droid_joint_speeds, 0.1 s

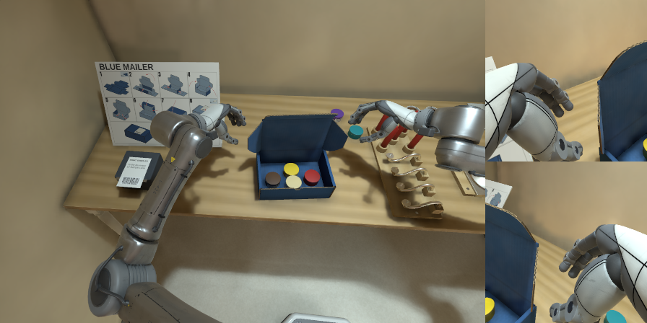R joints 69 50 -69 111 44 -36 76, 682 14 195, 4 54 -84, 88 38 29, 45, tips 14 20 134, 25 82 135, 6 82 135, -12 82 132. L joints 20 59 1 112 76 -60 25, 650 372 188, 18 -50 -85, -95 15 -29, 45, tips 14 -20 134, 25 -81 135, 6 -81 136, -11 -82 132. Torso joints 597. Base. Camera 139 299 743, 58 7 -81, 10 -99 -1

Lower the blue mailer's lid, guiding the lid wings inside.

[0.01, -0.35, 0.02, -0.21, -0.17, -0.13, 0.07, 0.56, 0.000, 0.000, 0.000, 0.000, 0.000, 0.000, 0.000, 0.000, 0.000, 0.000, 0.000, 0.000, 0.11, -0.11, -0.18, 0.06, -0.23, 0.01, 0.18, 0.57, 0.000, 0.000, 0.000, 0.000, 0.000, 0.000, 0.000, 0.000, 0.000, 0.000, 0.000, 0.000, 0.000, 0.000, 0.000, 0.00]
